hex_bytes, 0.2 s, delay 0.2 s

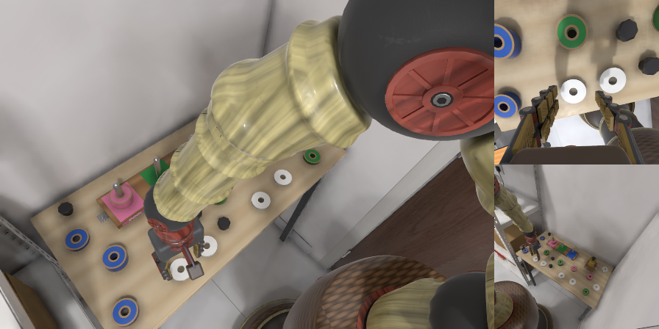R -63 732 224, 1 100 0, 84 0 54, 65. Base. Camera 793, 10 82 56, 99 -12 0

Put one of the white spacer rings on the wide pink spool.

7EC7D7859800800800826800800800
